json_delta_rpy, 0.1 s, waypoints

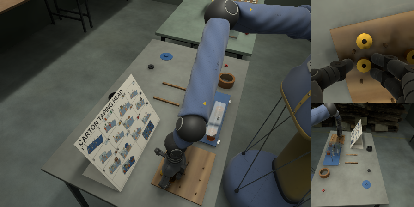R 719 355 31, -1 0 -100, -57 -82 0, 31, tips 0 -27 176, 15 26 178, -15 26 178. Base. Camera 760 756 903, 5 -69 -73, -100 -8 0

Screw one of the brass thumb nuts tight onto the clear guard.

{"arm": {"position": {"x": 0.1, "y": -0.2, "z": 0.1}, "rotation": {"roll": -0.2, "pitch": 0.0, "yaw": -0.4}, "grip": 0.14, "thumb": {"thumb_x": 0.0, "thumb_y": 5.0, "thumb_z": 0.0}, "index": {"index_x": 0.0, "index_y": -5.0, "index_z": 0.0}, "middle": {"middle_x": 0.0, "middle_y": -4.0, "middle_z": 0.0}}}
